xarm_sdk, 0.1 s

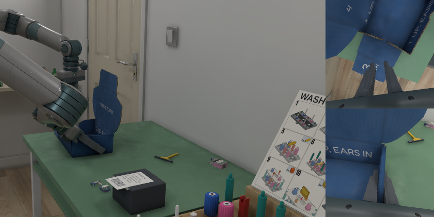R 617 -105 780, 78 -8 -63, -11 -99 -1, 9. L 609 190 876, -1 1 -100, -89 -45 0, 23. Base. Camera 36 -1428 1298, 53 82 -24, 84 -53 4
right.set_servo_cartesian([616.6, -104.9, 779.7, -179.2, -51.2, -6.7])
right.set_gripper_position(63)
left.set_servo_cartesian([608.9, 190.0, 876.2, 179.8, 0.7, -63.4])
left.set_gripper_position(150)
base.move(0.0, 0.0, 0.0)

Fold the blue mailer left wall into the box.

right.set_servo_cartesian([617.1, -105.0, 777.1, -178.9, -51.4, -7.0])
right.set_gripper_position(48)
left.set_servo_cartesian([616.2, 219.4, 872.5, 180.2, 0.5, -50.7])
left.set_gripper_position(120)
base.move(-0.1, -0.1, 0.0)
